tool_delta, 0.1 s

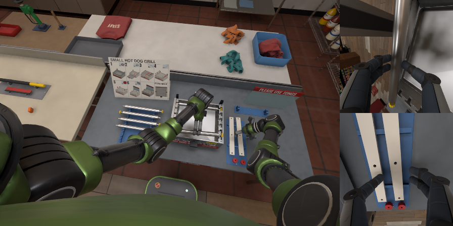R 466 957 331, 0 100 0, 99 0 -12, 53, tips 0 -36 145, 12 35 147, -12 35 147. L 148 840 319, -7 77 -64, 6 64 76, 19, tips 0 18 144, 12 -17 146, -12 -18 146. Base. Camera 1015, 0 89 47, 100 0 0

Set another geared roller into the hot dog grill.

R500500500t500500500i500500500m500500500 L493519512498505507485t500480491i500516494m500516494 B500500500
